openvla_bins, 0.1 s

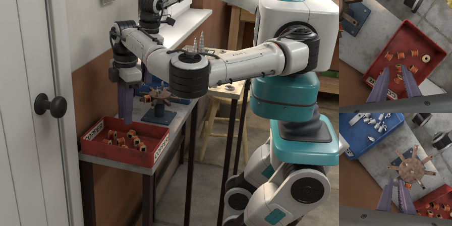R -80 -118 1320, -8 89 45, 47 44 -77, 14. L -133 13 1145, -5 90 44, 46 41 -78, 32. Base. Camera 619, 4 -90 -44

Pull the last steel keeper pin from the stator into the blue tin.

135 121 147 129 126 131 0 132 118 138 127 127 131 63 128 128 128
